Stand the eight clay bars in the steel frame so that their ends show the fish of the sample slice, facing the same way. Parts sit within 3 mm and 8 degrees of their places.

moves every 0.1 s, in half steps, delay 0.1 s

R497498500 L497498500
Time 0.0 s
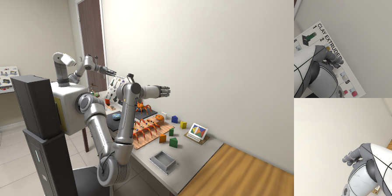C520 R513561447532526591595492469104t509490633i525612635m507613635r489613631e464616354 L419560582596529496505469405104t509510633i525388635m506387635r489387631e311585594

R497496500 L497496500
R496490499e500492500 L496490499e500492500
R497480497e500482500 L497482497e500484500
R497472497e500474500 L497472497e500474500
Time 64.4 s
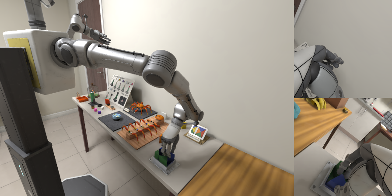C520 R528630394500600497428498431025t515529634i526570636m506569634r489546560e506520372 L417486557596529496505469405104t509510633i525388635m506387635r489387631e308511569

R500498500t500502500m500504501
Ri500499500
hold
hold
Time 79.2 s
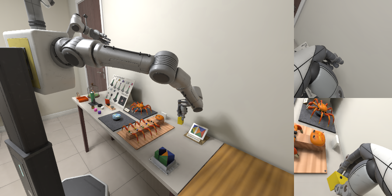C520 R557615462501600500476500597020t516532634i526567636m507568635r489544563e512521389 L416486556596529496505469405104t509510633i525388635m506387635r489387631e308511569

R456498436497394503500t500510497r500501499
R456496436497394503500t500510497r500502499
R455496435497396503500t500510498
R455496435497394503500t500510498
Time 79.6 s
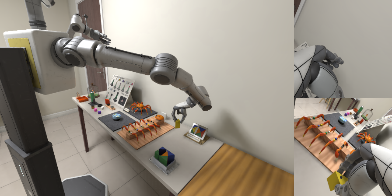C520 R549615449501600500417501555020t516532634i526567636m507568635r489546561e513523394 L417486557596529496505469405104t509510633i525388635m506387635r489387631e308511569

R455498435497394503500t500510498m500496499
R456496436496394502500t500510497e506470515
R456496434497394500500t499510497e506458505
R457496435497394500500t499510497
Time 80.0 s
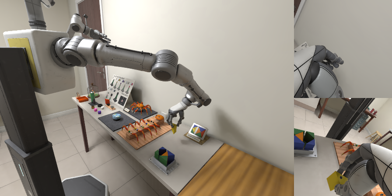C520 R541615436500600500401500484020t516532634i526567636m507568635r489547560e514519396 L417486557596529496505469405104t509510633i525388635m506387635r489387631e308511569

R455498435496394502500t499510497
R455496435496394502500t499510497
R456496436496396502500t499510497
R457496435497396500500t499510497
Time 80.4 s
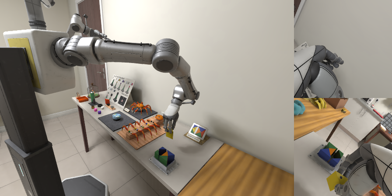C520 R531615421501600500446500416020t516532634i526567636m507568635r489547560e513506390 L417486557596529496505469405104t509510633i525388635m506387635r489387631e308511569

R457498435497394500500t499510498
R456498436499396502500t499510498
R455498438499398502500t499510498
R458498443497406500500t499510497
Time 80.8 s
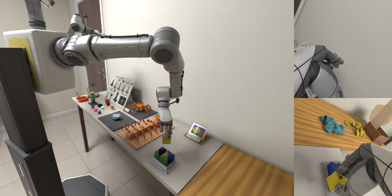C520 R523615408501600499518499402020t516532634i526567636m507568635r489547560e510498380 L417486557596529496505469405104t509510633i525388635m506387635r489387631e308511569

R465500451498420499500t499510497
R475506467500446500500t499510497
R485510483500472500500t499510497
Rt499510497
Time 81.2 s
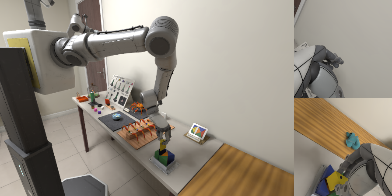C520 R517616400501600500561499421020t516532634i526567636m507568635r489547560e507494375 L416486556596529496505469405104t509510633i525388635m506387635r489387631e308511569

Rt498510497
R498498499500500500500t498510497
Rt498510497
Rt498510498
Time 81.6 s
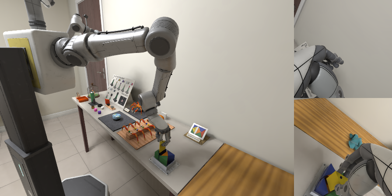C520 R517617399501600499565499424020t516532634i526567636m507568635r489547560e507495375 L417486557596529496505469405104t509510633i525388635m506387635r489387631e308511569

R497498500t498510498
R497506500498502499500t498510497
R496516502496502499500t498510497
R496524502496502499500t498510497
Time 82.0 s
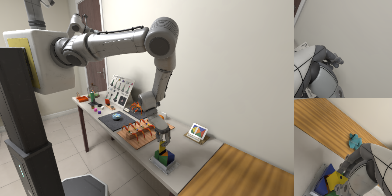C520 R517617399501600499564498423020t516532634i526567636m507568635r489547560e508495376 L416486557596529496505469405104t509510633i525388635m506387635r489387631e308511569

R496528502t498510497
R497530500t498510497
R496528499t498510497e509524520
R494524501t498510497
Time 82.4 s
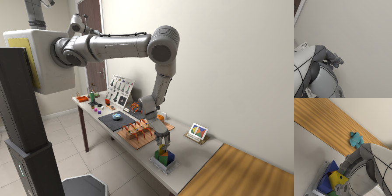C520 R517624399501600497564497423020t516532634i526567636m507568635r489547560e510502380 L417486557596529496505469405104t509510633i525388635m506387635r489387631e308511569

R495520503t498510497
R495516503t498510498
R496512502t498510498
R497508500t497510497
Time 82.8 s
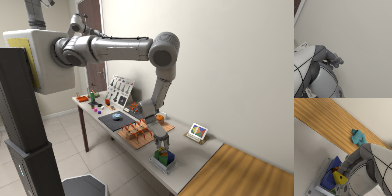C520 R516628400501600497564497423020t516532634i526567636m507568635r489547560e511505382 L417486557596529496505469405104t509510633i525388635m506387635r489387631e308511569

R497504500t497510497
Rt497510497
R497500497t497510497
Rt497510497
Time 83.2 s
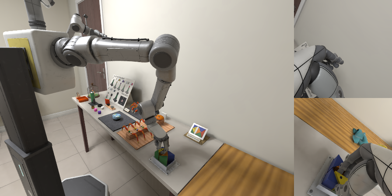C520 R516630400501600497564497423020t516532634i526567636m507568635r489547560e511506383 L417486557596529496505469405104t509510633i525388635m506387635r489387631e308511569

Rt497510497
R497498500t498507498i500496499m500497499
Rt499502500i500499500m500499500
Rt500499500i500501500m500501500
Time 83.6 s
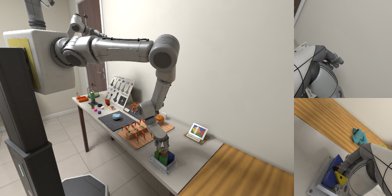C520 R516630400501600497564497423020t515532634i526567636m507568635r489547560e511507383 L417486557596529496505469405104t509510633i525388635m506387635r489387631e308511569

hold
Ri500501500m500501500
Rt500499500i500501500m500502500
Ri500502500
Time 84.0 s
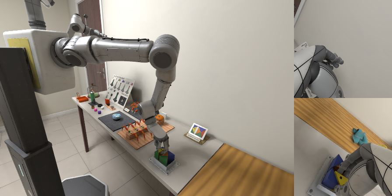C520 R516630400501600497564497423023t515530634i526569636m507569635r489547560e511507383 L417486557596529496505469405104t509510633i525388635m506387635r489387631e308511569

Rt500499500m500503500
hold
Rt500501500
hold
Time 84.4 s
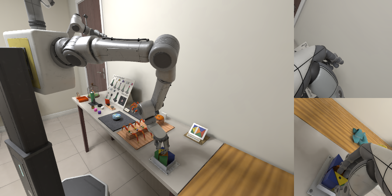C520 R516630400501600497564497423025t515529634i526571636m507571635r489547560e511507383 L417486557596529496505469405104t509510633i525388635m506387635r489387631e308511569

Rm500502501
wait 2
R499490502
R499478504500498500500t500501500i500499499m500500501r500497511
R501454524500490500500t500502500i500497500m500499500
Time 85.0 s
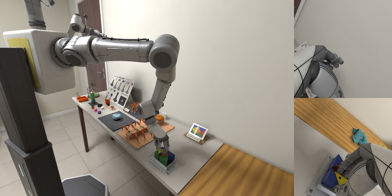C520 R516630400501600497564497423025t515530634i526571636m507572635r489547560e511506383 L417486557596529496505469405104t509510633i525388635m506387635r489387631e308511569

R505434548501480498500t500506499i499496499m500496499r500498507
R509430574501470498500t500499500i500501500m500499499r500500503
R511444594500462500500t500500501i500501500m500499500
R516468608502458501500
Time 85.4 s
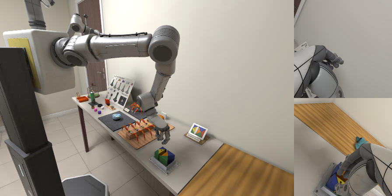C520 R518618409502600498573497432019t516534634i525567635m507569635r489544570e510499381 L416486557596529496505469405104t509510633i525388635m506387635r489387631e308511569

R516488611502456501500
R517498609500456500500e517514552
R515498609500456500500
R516498611503456500500
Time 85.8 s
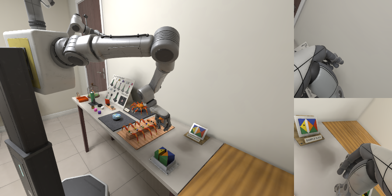C520 R521615432502600498590498457021t516532635i526569635m507569635r489544572e513501389 L417486557596529496505469405104t509510633i525388635m506387635r489387631e308511569

R515498609502456501500
R516496608502456501500
R515496609503456500500
R515498609503456500500
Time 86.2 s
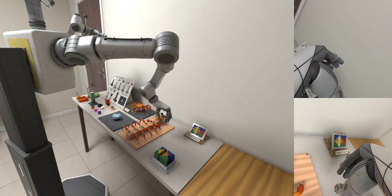C520 R525615455501600498599499487021t516532635i526569635m507569635r489544572e515504399 L416486557596529496505469405104t509510633i525388635m506387635r489387631e308511569

R516498611503456500500
R516498608502456501500e506508559
R516498608502456501500
R516498608501456498500
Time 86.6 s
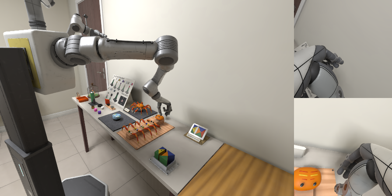C520 R529615480501600499597500523021t516532635i526569635m507569635r489544572e516506412 L417486557596529496505469405104t509510633i525388635m506387635r489387631e308511569

R517502609501456498500
R516516608502456501500
R515532602502458501500
R512546584503466500500
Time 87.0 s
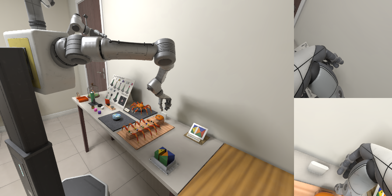C520 R533617503500600499585501552021t516532635i526569635m507569635r489544572e515511425 L416486557596529496505469405104t509510633i525388635m506387635r489387631e308511569

R509552562503476500500
R504544534503486500500
R500526513503494500500
R498510499
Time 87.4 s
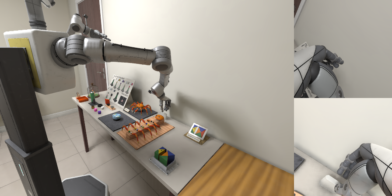C520 R535627515500600499576500565020t516532635i526569635m507569635r489544572e514517433 L417486557596529496505469405104t509510633i525388635m506387635r489387631e308510570

hold
hold
hold
R498506499
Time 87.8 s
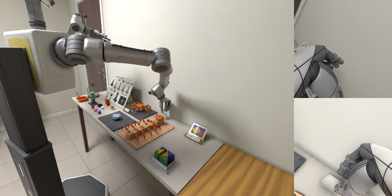C520 R535628515500600500576500565020t516532635i526569635m507569635r489544572e513518433 L416486557596529496505469405104t509510633i525388635m506387635r489387631e308510569

R498514499
R498518499
R498518499t501503500i500498500m500498500
R500514497500500500500t501506500i500495500m500495500
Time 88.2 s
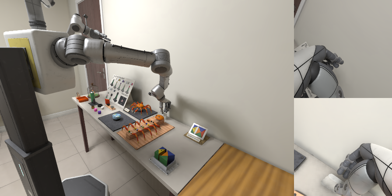C520 R535631515500600500576500565020t516533635i526569635m507569635r489544572e513521435 L416486557596529496505469405104t509510633i525388635m506387635r489387631e308511569

R500510497t501506500i500495500m500495500
Rt501505500i500495500m500495500
Rt500502499i500499499m500499499
Rt501506498i499498499m500498499r500500499
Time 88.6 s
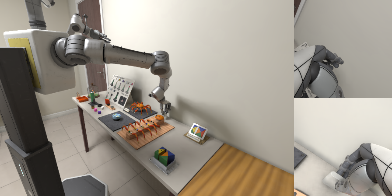C520 R535633515500600500576500565010t516538635i526564636m507564636r489544572e513522435 L416486557596529496505469405104t509510633i525388635m506387635r489387631e308511569

Rt501511496i499496498m500496498r500500497
Rt501512496i499495499m500495498
R496492499t501510497r500500497
R496482499t500510497i499494498r500500497
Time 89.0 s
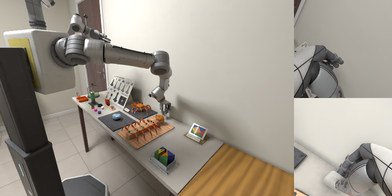C520 R535633515500600500576500565008t517540634i525564635m507564635r489544569e513522435 L416486557596529496505469405104t509510633i525388635m506387635r489387631e308511569

R497462497t500509497r500500497
R498442496t500510497r500500497
R497428487502504501500t500510497r500500497
R494422475500510503500t500510497r500501497
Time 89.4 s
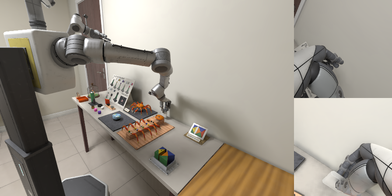C520 R535624514500600500576500565008t517540634i525564635m507564635r489544565e514515431 L417486557596529496505469405104t509510633i525388635m506387635r489387631e308511569

R492420450499518502500t500510497r500501497e511440455
R488422432500524500500t500510497
R487434415500530500500t500510497r500501498
R485452403498536499500t500510497
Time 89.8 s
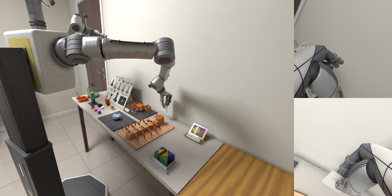C520 R534609504500600501584499553008t517540634i525564635m507564635r489545562e516503418 L416486557596529496505469405104t509510633i525388635m506387635r489387631e308511569

R485474401497538500500t500510497r499501499
R484490402499538502500t500510497
R484498402499538502500t500510497
R484498402498536499500t500510497
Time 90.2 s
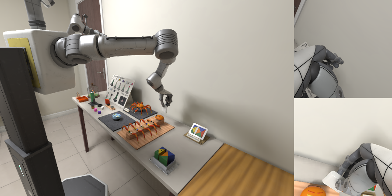C520 R532604486500600501595499533008t517540634i525564635m507564635r489546560e516499409 L416486557596529496505469405104t509510633i525388635m506387635r489387631e308511569

R484500399498536499500t500510497
R484500399497538500500t500510497
R484500399497538500500t500510497e493486461
R485498401498538499500t500510497e492484462
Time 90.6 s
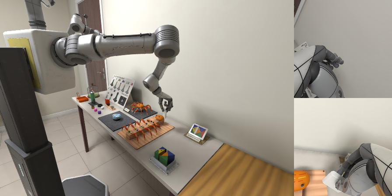C520 R529604466501600501600499507008t517540634i525564635m507564635r488546560e514497398 L417486557596529496505469405104t509510633i525388635m506387635r489387631e308511569

R484500399498538499500t500510497e490488461
R484500402499538502500t500510497e489488463
R482500401499536502500t500510497i499495499
R485498401498536499500t500510497
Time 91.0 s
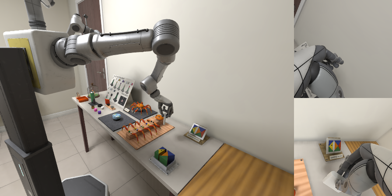C520 R526604446501600500598499481008t517540634i525564635m507564635r488546560e512494389 L417486557596529496505469405104t509510633i525388635m506387635r489387631e308511569

R485498401498538499500t500510497
R484498402498538499500t500509497m499495498
R484502402497536500500t500509497
R484508402497536500500t500510497
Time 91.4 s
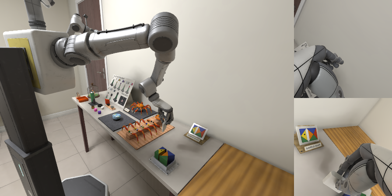C520 R523604426502600500590498456008t517540634i525564636m507564635r488546560e509490380 L417486557596529496505469405104t509510633i525388635m506387635r489387631e308511569

R484524405497536500500t499510497
R484538408498536499500t499510497
R486546419498530499500t499510497
R489546434500524500500t499510497
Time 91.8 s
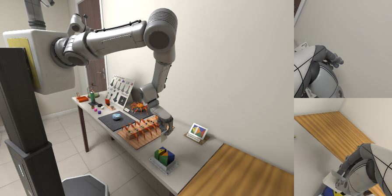C520 R521609406502600499575498434008t517539634i525564636m506564635r488546560e506490375 L416486557596529496505469405104t509510633i525388635m506387635r489387631e308511569

R491532460500516500500t499510497
R494516479t499510497m500496498
R496504492t499510497
Rt499510497
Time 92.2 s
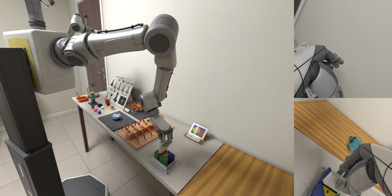C520 R519617396502600498567498425008t517539634i525564636m507564635r488546560e507493375 L417486557596529496505469405104t509510633i525388635m506387635r489387631e308511569

Rt499510497
Rt499510497
R497498500t499509497
R494500501500498497500t499509497i500495498
R494504501501496493500t498509497
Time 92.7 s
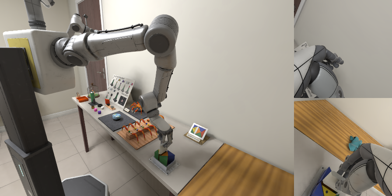C520 R519617396502600498567498426008t517539634i525564636m507564635r488546560e507493375 L417486557596529496505469405104t509510633i525388635m506387635r489387631e308511569

R494506501t498510497
R496508499t498510497
R497508497t498510497
R498508499t498510497
